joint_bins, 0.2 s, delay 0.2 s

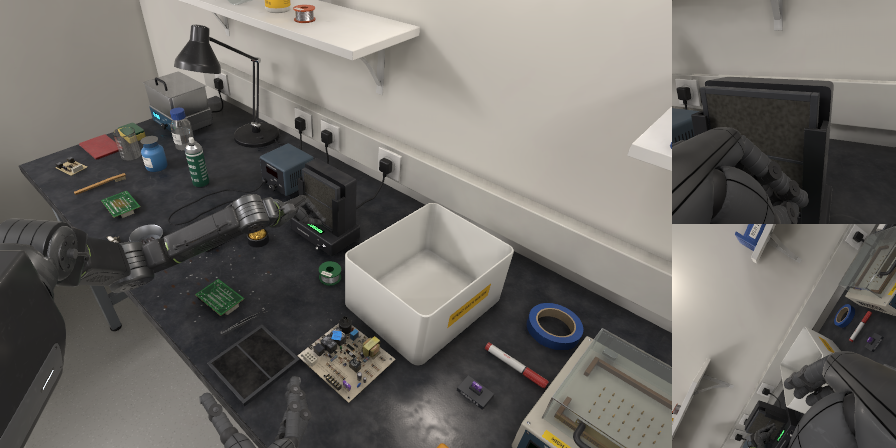R joints 39 38 -21 120 -80 53 -97, 450 -42 384, -35 93 13, 88 37 -31, 81, tips 13 -10 103, 18 89 104, 3 90 105, -11 90 102, -24 88 86. L joints -5 39 27 102 7 -56 85, 490 597 119, 70 4 -71, -13 -97 -18, 0, tips 12 -38 100, 22 -40 105, 3 -39 104, -8 -35 50, -18 -34 46. Torso joints 789. Camera 550 -330 858, -2 78 -63, 100 1 -1

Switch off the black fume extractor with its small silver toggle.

128 128 128 128 128 128 128 255 128 128 128 128 128 128 128 128 128 128 128 128 128 128 128 126 119 126 120 119 141 129 0 128 128 128 128 128 128 128 128 128 128 128 128 128 128 128 128
